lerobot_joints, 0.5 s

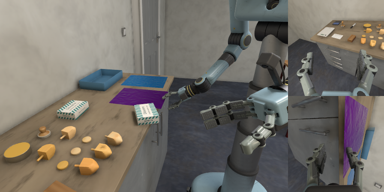R joints -21 -3 76 -82 -37 15, 301 -348 882, 59 -58 -56, 40 -39 83, 55. L joints 1 9 99 29 -32 146, 584 248 1153, 92 -20 -34, -29 -93 -21, 104. Torso joints 745. Camera 835 435 1368, -40 -81 -42, -89 45 -3
{"right_j1.pos": -21.2, "right_j2.pos": -3.3, "right_j3.pos": 76.0, "right_j4.pos": -81.8, "right_j5.pos": -37.2, "right_j6.pos": 14.7, "right_grip.pos": 53, "left_j1.pos": 1.0, "left_j2.pos": 9.2, "left_j3.pos": 98.6, "left_j4.pos": 29.3, "left_j5.pos": -31.5, "left_j6.pos": 145.8, "left_grip.pos": 100, "t1.pos": 745.1}

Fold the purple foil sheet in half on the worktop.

{"right_j1.pos": -19.5, "right_j2.pos": -3.9, "right_j3.pos": 69.8, "right_j4.pos": -103.0, "right_j5.pos": -42.1, "right_j6.pos": 33.5, "right_grip.pos": 0, "left_j1.pos": 1.0, "left_j2.pos": 9.2, "left_j3.pos": 98.5, "left_j4.pos": 29.3, "left_j5.pos": -31.5, "left_j6.pos": 145.8, "left_grip.pos": 100, "t1.pos": 745.1}
